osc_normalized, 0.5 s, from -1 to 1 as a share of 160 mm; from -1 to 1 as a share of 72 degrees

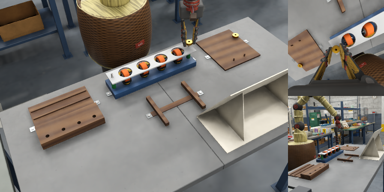R 507 28 126, 1 0 -100, -64 -77 0, 27. Camera 1237 -832 992, -53 43 -73, 67 74 -5

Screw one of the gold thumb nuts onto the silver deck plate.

[0.001, 0.000, -0.048, 0.000, 0.000, 0.000, 0.73]
